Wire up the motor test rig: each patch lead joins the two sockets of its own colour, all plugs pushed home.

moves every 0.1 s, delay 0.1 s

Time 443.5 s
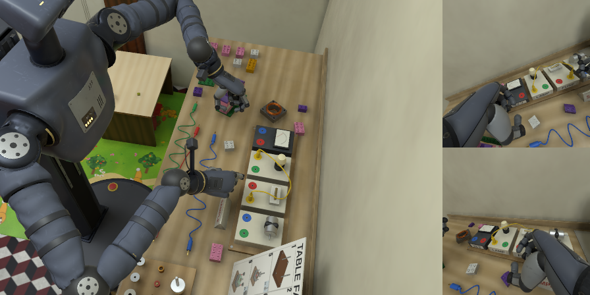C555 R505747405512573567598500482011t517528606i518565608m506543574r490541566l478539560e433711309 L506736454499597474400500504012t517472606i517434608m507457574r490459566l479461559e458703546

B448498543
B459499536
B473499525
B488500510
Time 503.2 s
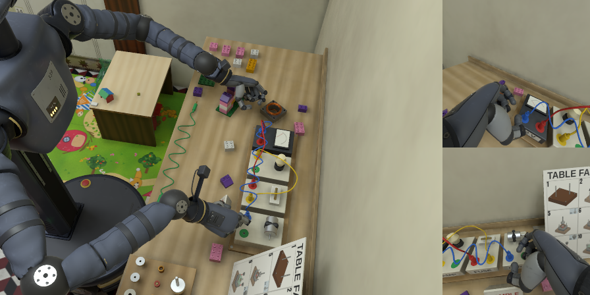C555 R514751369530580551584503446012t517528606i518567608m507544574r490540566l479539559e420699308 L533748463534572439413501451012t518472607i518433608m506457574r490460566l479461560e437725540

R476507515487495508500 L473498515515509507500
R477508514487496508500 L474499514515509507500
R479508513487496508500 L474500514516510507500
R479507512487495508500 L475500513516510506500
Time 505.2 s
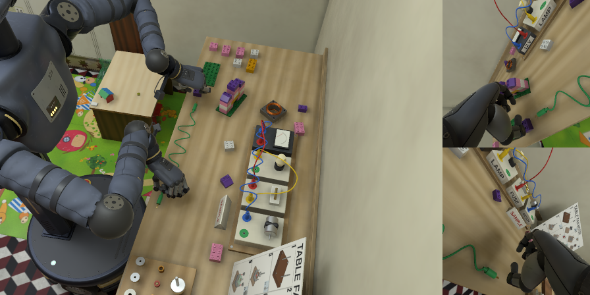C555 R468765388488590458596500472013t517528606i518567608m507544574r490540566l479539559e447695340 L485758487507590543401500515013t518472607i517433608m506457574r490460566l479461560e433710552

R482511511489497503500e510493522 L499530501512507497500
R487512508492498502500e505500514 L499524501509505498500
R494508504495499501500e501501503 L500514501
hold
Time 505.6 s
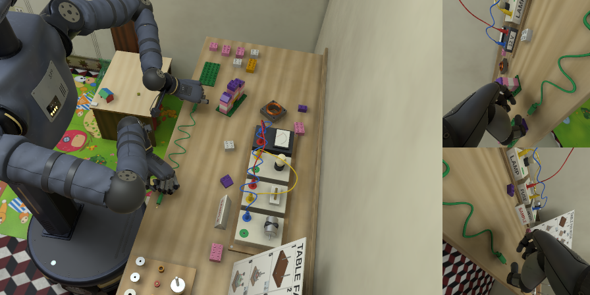C555 R460769391487582445597499476013t518528606i518567608m507544574r490540566l479539559e452694354 L485768488514581557403499524013t518472607i517433608m506457574r490460566l479461560e435716548

hold
hold
hold
hold
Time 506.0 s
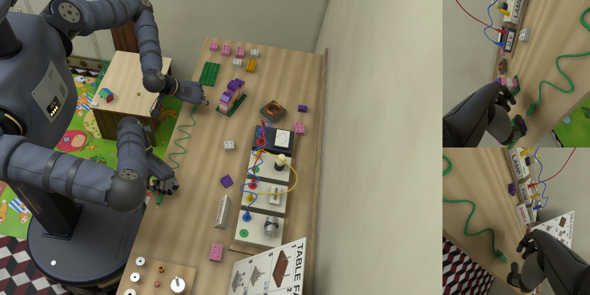C555 R460769390487582444597499476013t517528606i518567608m507544574r490540566l479539559e453694355 L485769488514581557403500524013t518472607i517433608m506457574r490460566l479461560e435717547

R500501502
L501502503
hold
hold
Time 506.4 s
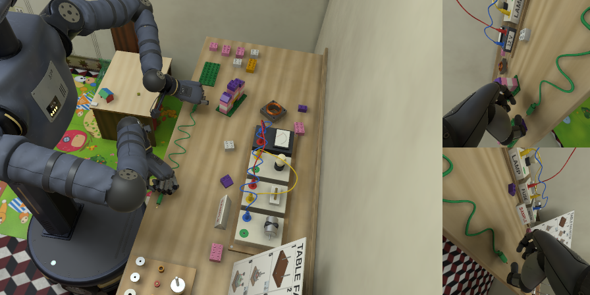C555 R460769391487582444597499476013t517528606i518567608m507544574r490540566l479539559e453694355 L485769488514581557403500524013t518472607i517433608m506457574r490460566l479461560e435716547

hold
R500508501500500501500 L500509500500500499500
R500515501 L499516500
R501519501 L499520500
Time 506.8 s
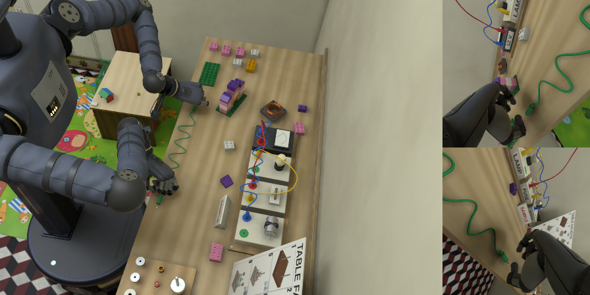C555 R460772390486582444597500476013t517528606i518567608m507544574r490540566l479539559e452696355 L484772488514581557403500524013t518472607i517433608m506457574r490460566l479461560e435718547

R501518501 L500519500501500500500
R500516501 L500517501
R500513501 L500514501
R500509501 L500510501
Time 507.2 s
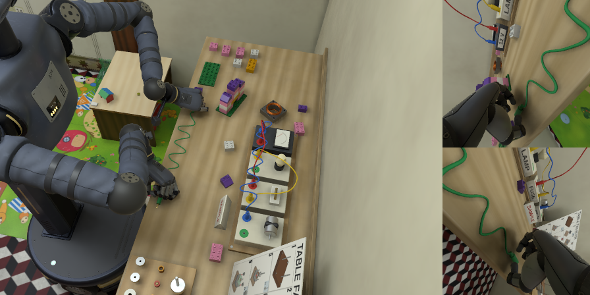C555 R460778390486582444597500476013t517528606i518567608m507544574r490540566l479539559e452699356 L485778488514580558403500524013t518472607i517433608m506457574r490460566l479461560e434720545

R500505501 L500507501
R500503501
hold
hold
Rt500505500i500495500 Lt500495500i500505500
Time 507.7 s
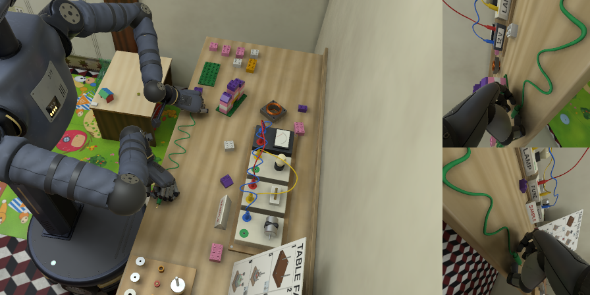C555 R460779390486582444597500476013t517528606i517567607m507544574r490540566l479539559e452701356 L485779488514580558403500524013t517472606i517433608m506457574r490460566l479461560e434721545

hold
hold
Ri500496500 Li501505500
Ri500496500 Li501505500
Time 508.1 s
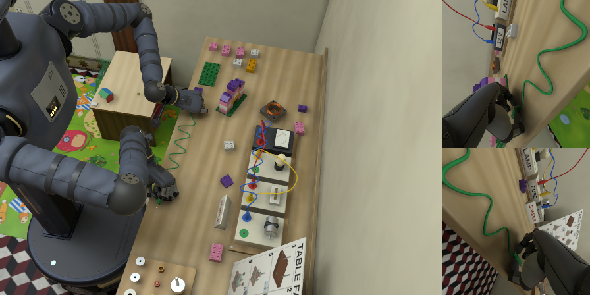C555 R460779390486582444597500476006t517532606i518563607m507544574r490540566l479539559e452701356 L485779488515581557403500524006t517468606i518437608m506457574r490460566l479461560e434721545

Rt500501500i500496500 Lt501499500i501505500
Rt500502501i500496501 Lt500498500i500505500
Rt500503501i500496501 Lt500497500i500505500
Rt501500500i500496500 Lt500501500i500501500
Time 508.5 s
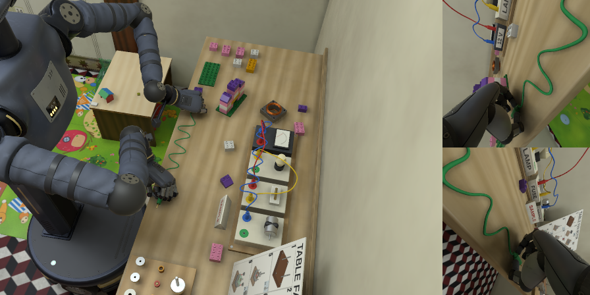C555 R461779390487582444597500476002t517534607i518559608m507544574r490540566l479539559e452701356 L485779488515581557403501524002t517466607i518442608m506457574r490460566l479461560e434721545

Rt501507496i501493496m500500499r500500499l500500499 Lt502492495i502508495m500500498r500500499l500500499
Rt502516490i503485490m500500497r500500497l500500497 Lt503483489i504516489m500500497r500500497l500500497
Rt504523485i505480485 Lt504477485i505521485m500500497
Rm500500497r500500497l501500497 Lm500500497r500500497l501500497
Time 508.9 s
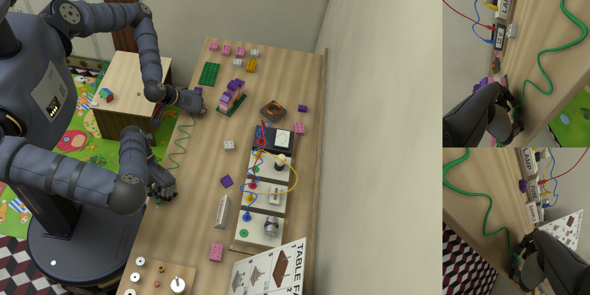C555 R460779390486582444597500476001t517534606i519558607m507544572r490540564l479539558e452701356 L485779488514581557403500524002t518466606i518442607m506457572r490460564l479461558e434721545

Rt503524484i504478484m500500497r500500497l501501498 Lt503476485i505522485m500500497r500500497l501499498
Ri505478485m500500497l501501498 Lm500500497l501499498
Rm500500497r500500497l500500498 Li505522484m500500497r500500497l500500498
hold
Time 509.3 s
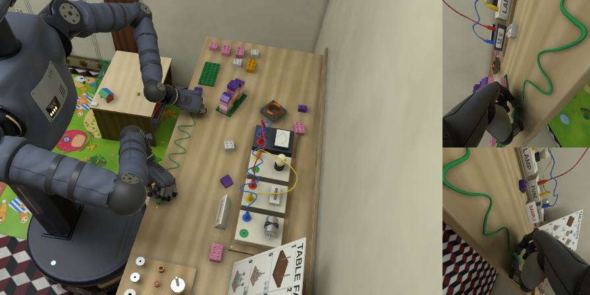C555 R460779390486582444597500476001t517535606i519558608m507544568r491540561l479540555e452701356 L485779488515581557403500524001t517465606i518442608m506457568r490460561l479460555e434721545

R501499501i505478484m500500497r499500497l500500498 L500500502m500500497r500499497l500500498
R503493501 L500494502
R505484500503500499500t503522485i505479485m500500497r500501498l500501498e498483483 L500484501497500501500t503478485i505521485m500500497r500499498l500499498e507494498
R506476500507500498500t503518488i504483488m500500497r500501498l500501498 L500476501492500502500t502482488i503517488m500500497r500499498l500499498e504486505
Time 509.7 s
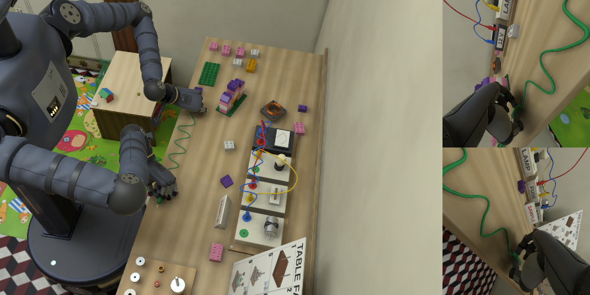C555 R462776391487583446597500477001t517535607i518558608m507544565r490540558l479540552e452698355 L485776488514582556403500524001t517466607i519442608m506456565r490459558l479460552e434719546

R507472499512500497500t502514492i503486492r500501498 L500471501487500503500t502486492i503514492r500499497
R507471499515500496500t501511493i502489493m500501498r500501499 L499471501483500504500t501489494i502511494m500499498l500499498
R506472499516501495500r500502499l500501499 L499472500481500505500m500498499r499499499l500499499
R507473498516502495500m500501500 L500474499481500505500r499498500
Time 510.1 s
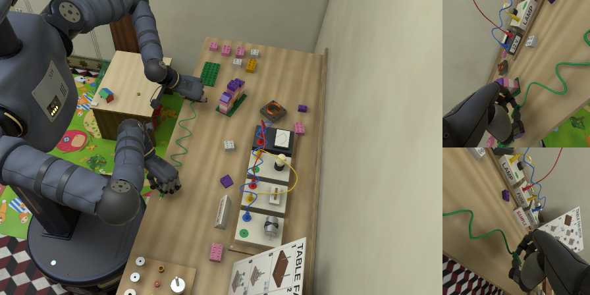C555 R465764391491593464597500476002t518535606i518558608m507545562r490541556l478541551e449689342 L484764487510593536403501524002t518466607i518442608m506455562r490458555l478458550e429709554

R508476498516504495500 L502477498481500505500
R510479497517505494500e475487460 L504480498481500505500
R512481496517506494500e473490460 L506482496481500506500
R513482495516506494500 L507483494481500506500
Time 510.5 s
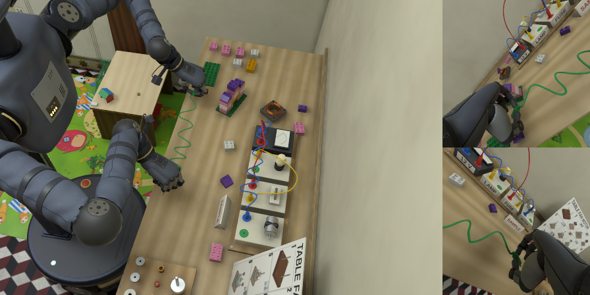C555 R468755390496599485596500471002t518534606i518558608m507545562r490542555l478542550e444685332 L485755484504599513403501524002t518466607i518442608m506455562r490457555l478458550e424702559

R513484493516507494500 L507484491481500505500
R514486492516507493500 L508486489481499505500
R514487491515507493500 L509488488482496504500
R515489491514506493500 L509489488482493504500
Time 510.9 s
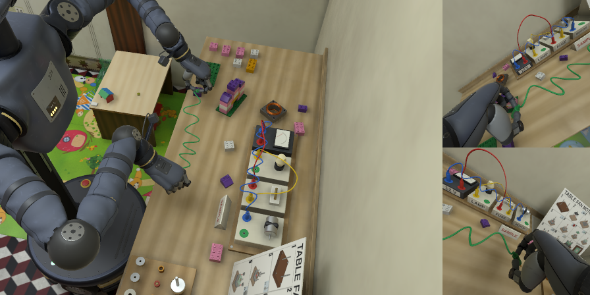C555 R474748388504600509592500461002t518534606i518558608m507545562r490542555l478542550e435684320 L488748479498599485402501522002t518466607i518442608m506455562r490457555l478458550e421697562

R515490491513506493500 L509491488483490503500
R515491491513506493500 L510492487484489503500
R516492491512506493500e470503478 L510493486484489502500
R517493490512507492500e472503481 L511494485484488501500
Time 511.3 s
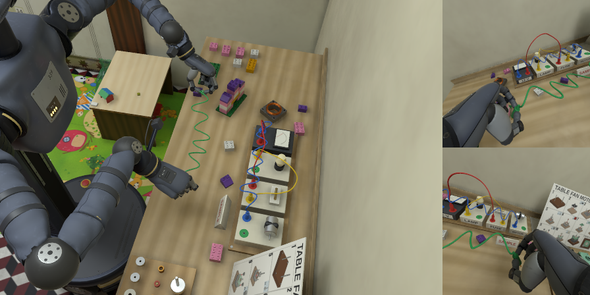C555 R481743384515595528588500453002t518534606i518558608m507545562r490542555l478542550e426686312 L493743471498592461400501508002t518466607i518442608m506455562r490457555l478458550e421698561

R516494490512507492500 L511494484485488500500e515514490
R515494491512506492500 L510495483485488500500e516517488
R515494491511506492500 L511494482486487499500
R515495491510506492500 L510496481486486498500
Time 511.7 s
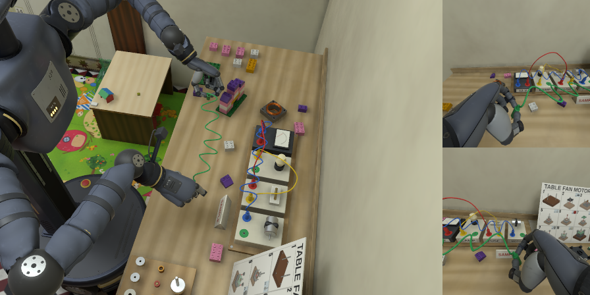C555 R490739380530585543583500444002t518534606i518558608m507545562r490542555l478542550e418688306 L499739462509580441401502487002t518466607i518442608m506455562r490457555l478458550e425703559

R515496491510506492500 L511496481486486497500
R515497492510506491500 L511497480487485497500
R514498491510507491500 L511498479488485497500
R514498491510507491500 L512499478488485496500
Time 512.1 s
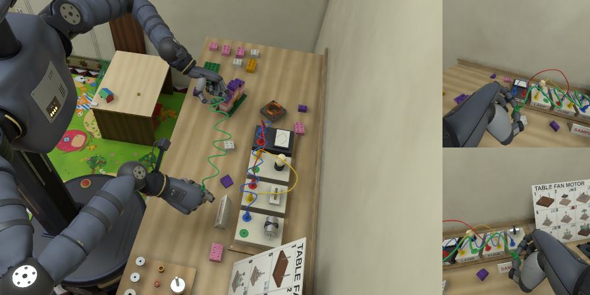C555 R497737376544573552577499436002t518534606i518558608m507545562r490542555l478542550e414692303 L504737453527567431406502466002t518466607i518442608m506455562r490457555l478458550e430714552

R514498491509506491500 L513500476490484496500
R515500491508506491500 L513500472494482497500t501488493i503512492m500500501l500500501
R516500490507506492500 L514500469498481499500
R516501490505507495500 L515501467499480500500t501485491i502515490e534531426
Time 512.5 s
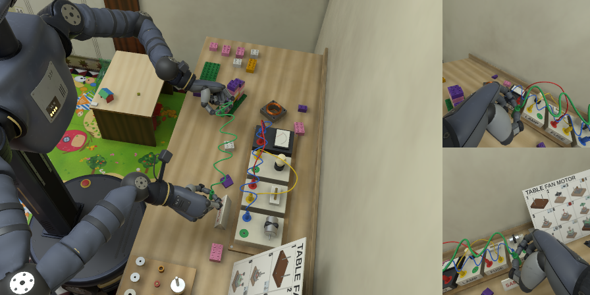C555 R502736373555562556572499431002t518534606i518558608m507545562r490542555l478542550e412696303 L510736443544559432416502446002t517465606i520442608m506455562r490457556l478458551e436727540

R516502490503506497500 L515502467500480500500t502483491i501516489e531523424
R515503491501505499500 L513504467500481500500t503482489i502518487e526516423
R514503492500504499500 L512505470500481500500t504482490i502518487l501500500
R513504494 L512506473500480500500t504484491i503516489
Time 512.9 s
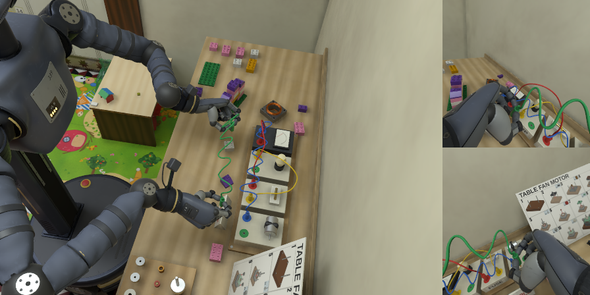C555 R510737367562557553566499424002t518534606i518558608m507545562r490542555l478542550e414699304 L518736428563559450437501422002t516465606i519442608m506455563r490457556l478458551e449738508

R511508494e493499496 L510508477501480500500t503489494i502513492m500500499r500500499l500500499
R510509494e493498496 L509511480501481500500t502489494i502511493
R508511495 L508513484500481500500i501511493
R507514496 L506516487499480500500t502490495l501500500
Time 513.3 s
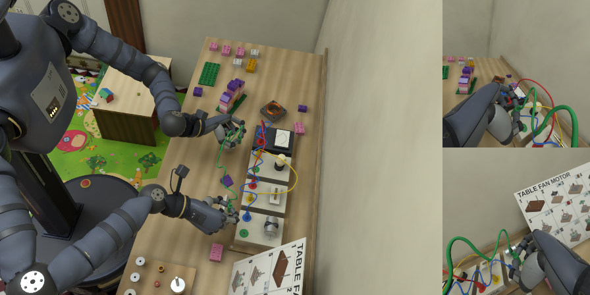C555 R515740364563557553565499424002t518534606i518558608m507545562r490542555l478542550e415699305 L523740419575559470462502408002t517466606i519443608m506455562r490457555l477458550e452738485

R506517497 L505519491500480500500
R505519498 L504522494500481500500e498490452
R506525498 L507527496500486500500e502486463
R511531496 L514532497500493500500t502488494i502512492m500500501r500500501e505485473
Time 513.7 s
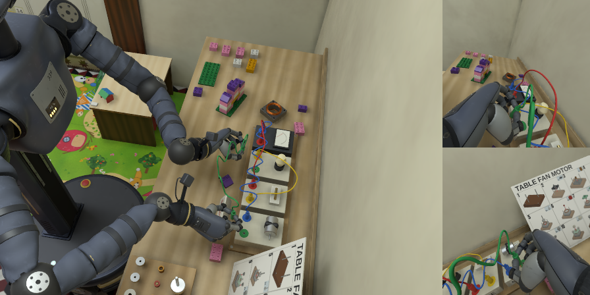C555 R517747363563557553565499424002t518534606i518558608m507545562r490542555l478542550e415702306 L525748416580559489485502401002t518466606i520443608m506455562r490457555l478458550e452737472

R515529495e497517503 L520529497e507483477
R517519495e497514503 L523517497t502485492i503514491e508479477
R515509496t500511494r499501500l500500501e498507501 L521507497t502483490i504516489l500500501e507479477
R511504497500500500500e498502500 L516502498t502479487i504519487e504482478
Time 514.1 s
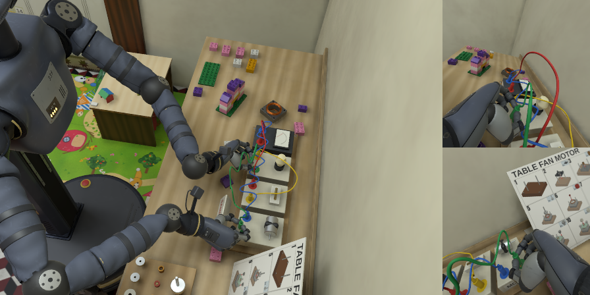C555 R524757361563557553565499424002t517534606i518558608m507545562r490543555l478542550e418709310 L535757415581558493489502401002t518466606i518443608m506455563r490457556l478458550e456730466

R507503498 L509501499t503477485i505521485e501487481
L504500500t502481489i504518489m500500499r500500499
Lt501485492i503514492r500499498l500500499
Lt501487493i503512493r500499499
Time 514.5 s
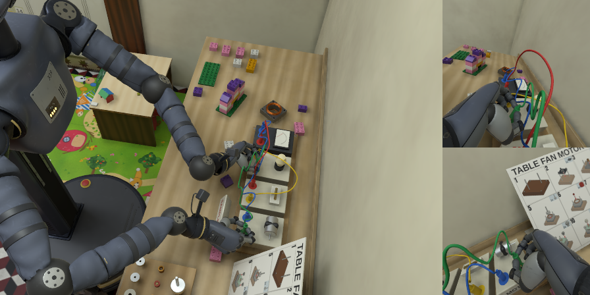C555 R526758360562557553565499424002t517534606i518558608m507545562r490543556l478542551e419709311 L538757414581559492489502401002t518466607i518443608m506455562r490457555l478458551e457727464

hold
Ll501500500
R501500501
R501499501
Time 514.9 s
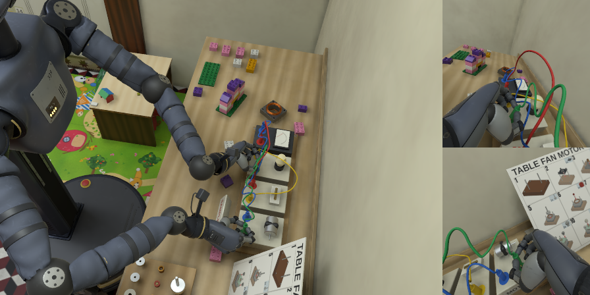C555 R526758360563557553565499424002t517534606i518558608m507545562r490543556l478542551e419709311 L538757414581559492489502401002t518466607i518443608m506455562r490456555l478458550e457727464

hold
hold
hold
hold
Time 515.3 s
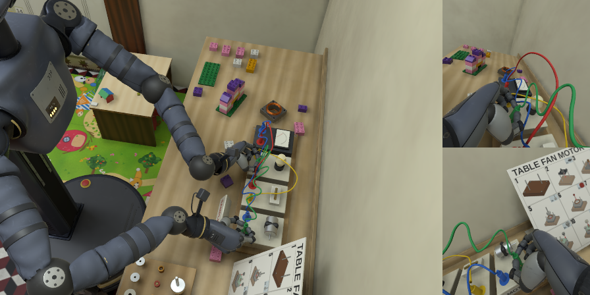C555 R526757360563557553565499424002t517534606i518558608m507545562r490543556l478542551e419709311 L538757414581559492489502401002t518466607i519443608m506455562r490456555l478458550e457727464

hold
hold
hold
hold
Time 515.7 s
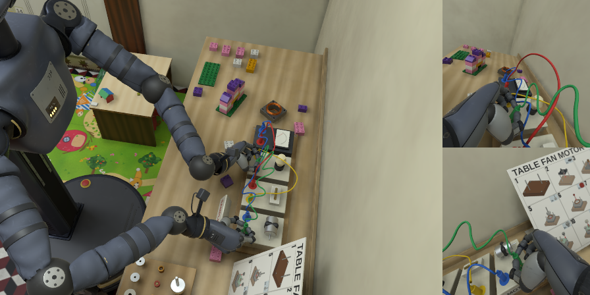C555 R526757360563557553565499424002t517534606i518558608m507545562r490543556l478542551e419709311 L538757414581559492489502401002t518466607i519443608m506455562r490456555l478458550e457727464

hold
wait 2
R499502501 L499502502500500497500
R499504501501500499500 L500503502501500495500e498496488
R499505501 L500504502501500494500
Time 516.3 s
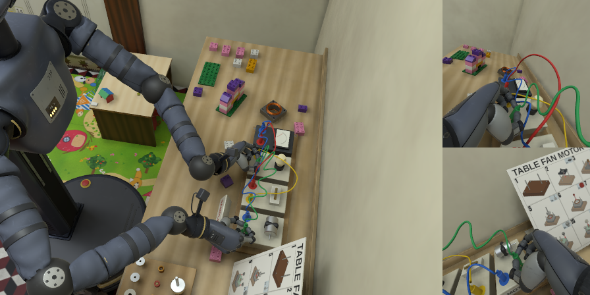C555 R526758360563557553565499424002t517534606i518558608m507545562r490543556l478542551e419709311 L538757414581557492489502401002t518466607i519443608m506455562r490456555l478458550e457727464

R500505501501500499500e489508497 L500503502501500493500e498495487
R500505501501500499500e489511498 L499504502
R500505502e490509498 L500504503
R500505501 L500504502
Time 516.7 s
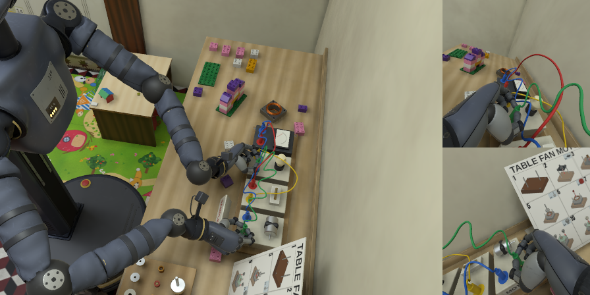C555 R526759360563555554565500424002t517534606i518558608m507545562r490543556l478542551e417713311 L538758414586551493489505401002t518466607i519443608m506455562r490456555l478458550e457727464

R500505501 L499504502
R500505501 L499504502
R500505501t502512494i503487492
Rt502515492i503485490 L500503501
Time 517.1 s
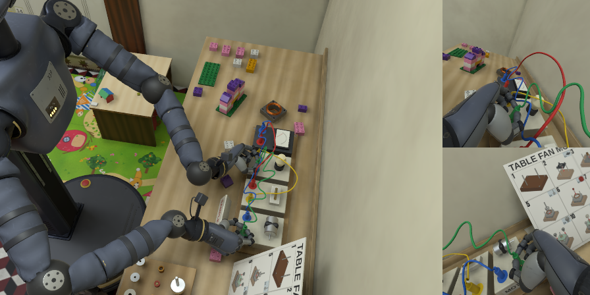C555 R526761360564555554565499424002t517534606i518558608m507545562r490543556l478542551e417715312 L538760414586551493489505401002t518466607i519443608m506455562r490456555l478458550e457727464

Rt502517491i503484489
R500504502t502520488i504482487
Rt502522487i504480486
Rt502524485i504478484
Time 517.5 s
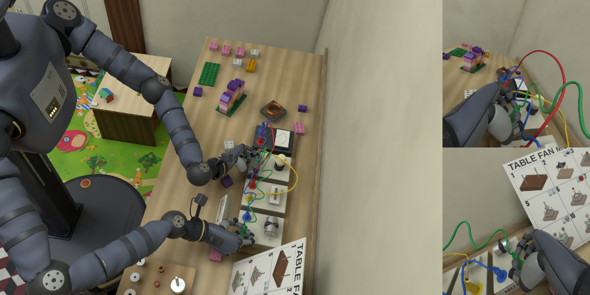C555 R526761360564555554565499424002t518534606i519558607m507545562r490543556l478542551e417715312 L538760414586551493489505401002t518466607i519443608m506455562r490456555l478458550e457727464

hold
Rt503524484
hold
hold
hold
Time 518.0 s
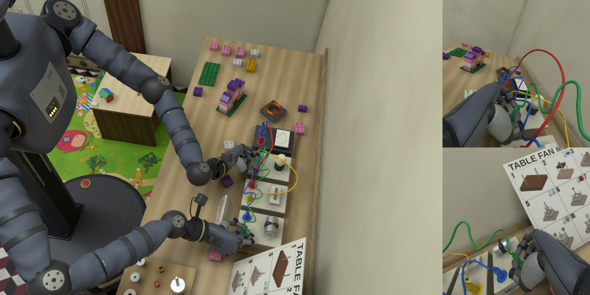C555 R526761360564555554565499424002t518534607i519558607m507545562r490543556l478542551e417715312 L538760414586551493489505401002t518466607i519443608m506455562r490456555l478458550e457727464

R500506501 L499501501
R500508501 L498502501
R499510501500500501500 L498504501
R499511501 L498505501
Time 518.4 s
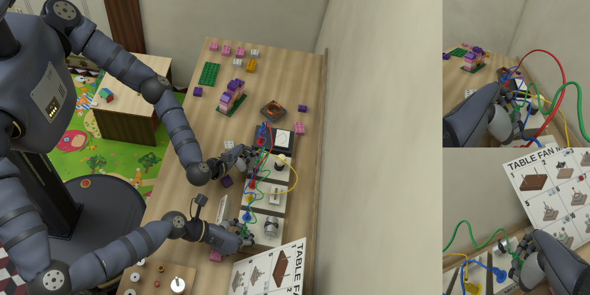C555 R526762359564555554565499424002t518534607i519557607m507545562r490543556l478542551e416716312 L538760414586551493489505401002t518466607i519443608m506455562r490456555l478458550e457728464

L498506501t501486492i503513492m500500501r500501501
L499507501t501483490i503515490
Lt501481489i504517489
Lt501479487i504519487
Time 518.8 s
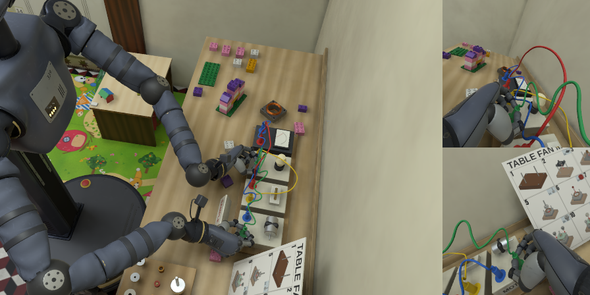C555 R526762359564555554565499424002t519534607i519557607m507545562r490543556l478542551e416716312 L537762414586550493489505401002t519466607i518443608m506455563r490457556l478458550e456728463

Lt502476485i505521485
Lt502475483i505523483
Li505523482
Lt502475482
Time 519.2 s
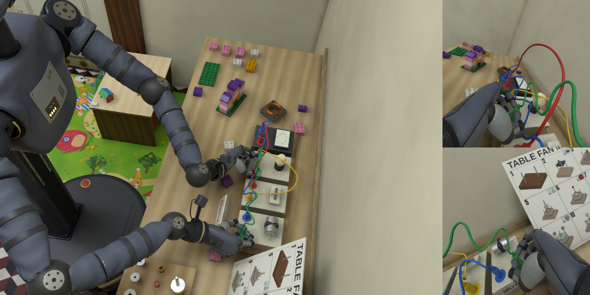C555 R526762359564555554565499424002t519534607i519557607m507545562r490543556l478542551e416716312 L537762414586550493489505401002t519465607i519443608m506455563r490457556l478458550e456728463

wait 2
R500505502t501519488i504483488 Lt501479487i504520487
R500503501t500515492i503487492 L500502501t501482489i504517489
R500502501t500506497i501494497 Lt500485491i502514491m500501502r500500501l500501501
R500502501500500500500t500499500i501500500 Lt499494496i501504496m500502506r500501502l501501503
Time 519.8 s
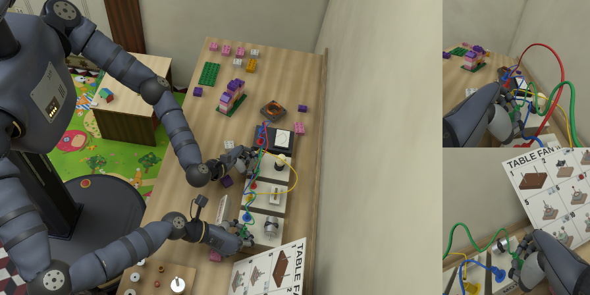C555 R526762359563555554565499424002t518534607i518557607m507545562r490543556l478542551e416716312 L537762414586551493489505401002t519465607i518443609m506455563r490457556l478458550e456728463

Rt500498500i500502500 Lt499502500i499496499m500500508r500502505l501503505
Rt501497501i500503500 Lt499504500i498494499m500501509r500502508l501502508
Rt500496501i499504500 Lt499505500i499494500m500500506
Rt500497500 Lt499504500r500501505
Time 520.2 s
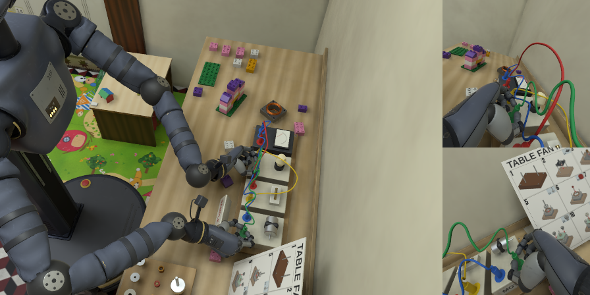C555 R526763359563555554565499424007t519531608i518560607m507545562r490543556l478542551e416716312 L537762414586551493489505401006t518468606i518437607m506457573r490459564l479461558e456728463

Rt500499499i500502500m500499502r500499502l500499501 Lt500501500i500499500r500500502
Rt499501499i500501500m500499506r500498504l501498503 L499500502i500501500r500500501
R500497502497500504500i500501500m500500507r501497505l501498506 L499497501501500505500t500499499e501490488
R501493502493500508500m500500506r500499506l501499503 L500493501502500512500t500495498i500504498m500500498r500500498l500500499e506482487
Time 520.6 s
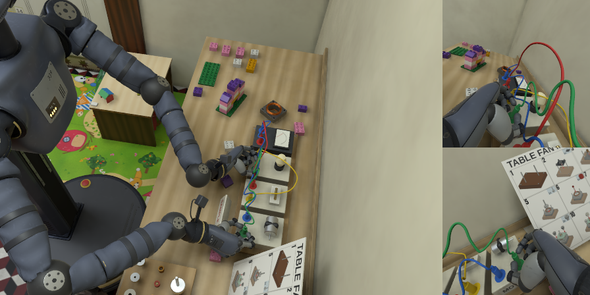C555 R526763359563556554565499424008t518530607i518562607m507544566r490541558l478541553e416716312 L537762414585551493489505401008t518469606i518436608m506456574r490460566l479461559e456728463

R502489503491500511500m499500506l500500502 L501490501502500516500t501493497i501507497m500500497r500500497l500500497e509476484
R501490505491500512500r500500504l500500502 L501491502502499516500t501495499i501505498m500500497e507475482
R500493504493500508500m500500503r500500502 L501494502502499511500t500498500i500502500m500500497r500500497e503481481
Rr500500502 Lt499502502i499498502m500500497r500500497l501499498
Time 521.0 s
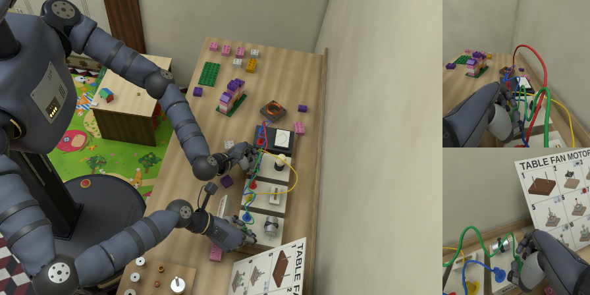C555 R526759360554570546565499424008t518530607i518563607m506544573r490540564l478540557e422707312 L537759414573568495489505401000t518464605i519442606m506456571r490460563l479461557e461721463

Rm500500501l500500502 Lm500500497r500499498l500499498
Rt500503499i500498500r500500501l501499502 Lt500501501i500499501m500500501r500499500l501500500
Rt499505499i500495500 Lt501497499i501503499r500500501l500501501
Lt501494497i501506497m500500501r499500500l501500500
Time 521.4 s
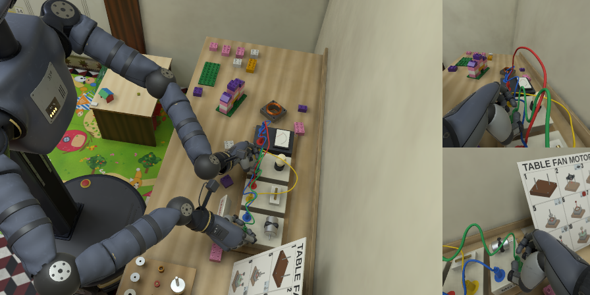C555 R526759360553572545565499424005t518533606i518561608m506544574r490540566l479539559e423706313 L537758414571570496489506401002t517465606i518440607m506456570r490459561l479460556e461719462

Rt500503500i501495500 L499501502t501492497i501507497m500500497r499499498l500499498
Ri500497500 Lr500500497
Rt500502500i500498500 Lt501496498m500500497r500499497l500500498
Rt500502500i499500500 Lt500498499i500502499m500500497r500499497l500500498
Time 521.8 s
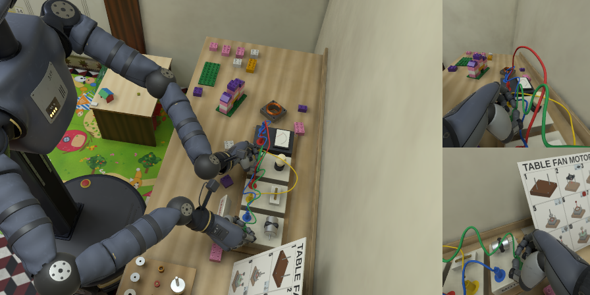C555 R526759360553572545565499424000t518535606i518557608m506544574r490540566l479539560e423706313 L537758414572570496489506401000t518462605i519443606m506456567r490459559l479459554e461719462

Rt500499499i500498499 Lt500499500i500502500l500499498
Rt500502498i501495498m500500498r500500498l500500498 Lm500499499
Rt501505497i502492496m500500497r500500497
Rt501507497i502492496m500500497r500500497l501500497 Lt500497499r500500501l500500501
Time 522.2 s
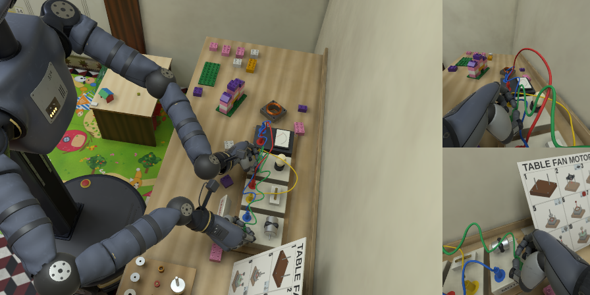C555 R526759360553572545565499424000t517536605i519556607m506544573r490540565l479539559e423706313 L537758414572570496489506401000t518463606i518443607m506456564r490458557l478458552e461719462

Rm500500497r500500497
Rm500500497r500500497l501501497
Rm500500497r500500497
Rt501506497i500493496m500500497r500500497l500500498
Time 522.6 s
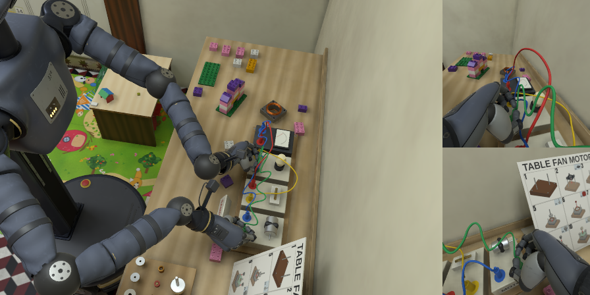C555 R526759360553572545565499424000t518537605i520555607m506544568r490540561l479540555e423706313 L537758414572570496489506401000t517462606i518443607m506455565r490458558l478459553e461719462

Rt501504499i500495498m500500497r500501497l500500498
Rt500501500i500497499m500500497l500500498
R500501501500500501500m500501498l500501499
Rm500501500r499501500l500501500
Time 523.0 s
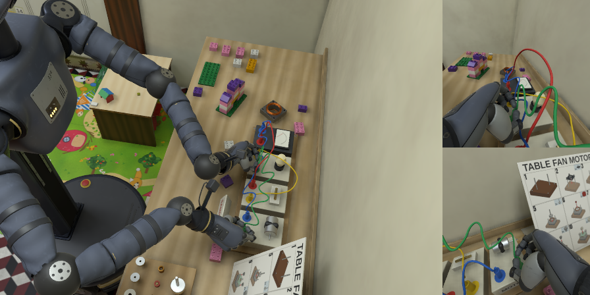C555 R526759360553572545565499424000t517537606i519555608m506544565r490541558l479540553e423706313 L537758414572570496489506401000t517462606i518443607m506455565r490458558l478459553e461719462

Rm500500502r500501501l500501501
Rr500500502
Rl500500501
Rm500500501
